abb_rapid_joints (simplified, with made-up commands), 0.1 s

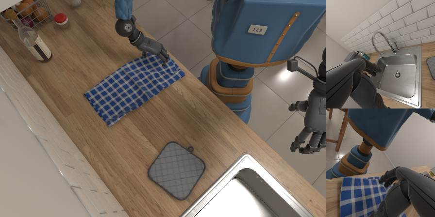R joints 56 119 -97 120 137 -52 -115, 148 -459 64, 1 3 -100, 14 99 4, 79, tips 17 0 124, 28 95 125, 6 96 125, -17 95 121. L joints 102 5 -71 77 59 -98 65, 563 -27 365, 1 0 -100, -100 0 -1, 96, tips 17 13 122, 29 -105 124, 6 -107 125, -18 -107 121. Torso joints 449. Camera 784 -380 990, -38 -2 -92, -6 100 0
T_ROB_R: MoveAbsJ [56.1,119.3,-97.4,120.2,136.8,-52.4,-115.2], v10, fine, tool0;
T_ROB_R: g_MoveTo 78.9;
T_ROB_R: Set_thumb [17.0,0.1,124.1];
T_ROB_R: Set_index [28.0,95.1,124.8];
T_ROB_R: Set_middle [5.6,95.9,124.6];
T_ROB_R: Set_ring [-16.9,95.3,121.3];
T_ROB_L: MoveAbsJ [102.4,5.3,-71.3,77.4,59.4,-97.6,65.4], v10, fine, tool0;
T_ROB_L: g_MoveTo 96.0;
T_ROB_L: Set_thumb [16.8,12.7,121.6];
T_ROB_L: Set_index [28.9,-104.9,123.9];
T_ROB_L: Set_middle [5.6,-107.0,124.9];
T_ROB_L: Set_ring [-18.0,-107.1,121.4];
Set_torso [449.1];

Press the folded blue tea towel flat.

T_ROB_R: MoveAbsJ [57.5,124.0,-100.3,117.3,140.8,-52.9,-116.8], v300, fine, tool0;
T_ROB_R: g_MoveTo 72.0;
T_ROB_R: Set_thumb [17.0,3.1,124.1];
T_ROB_R: Set_index [28.0,90.1,124.8];
T_ROB_R: Set_middle [5.6,90.9,124.6];
T_ROB_R: Set_ring [-17.0,91.8,121.3];
T_ROB_L: Set_thumb [16.7,12.7,121.6];
T_ROB_L: Set_index [29.0,-106.6,123.6];
T_ROB_L: Set_middle [5.6,-106.6,124.8];
T_ROB_L: Set_ring [-18.3,-106.5,121.5];
